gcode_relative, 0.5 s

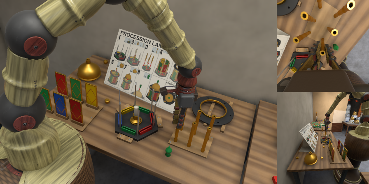R 505 -276 124, 0 0 -100, -77 -64 0, 13. Base. Camera -234 -559 929, 64 42 -65, 58 -81 4

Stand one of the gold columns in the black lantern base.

G91 G1 X0.1 Y0.5 Z24.5 A0.0 B0.0 C0.0 S8.1
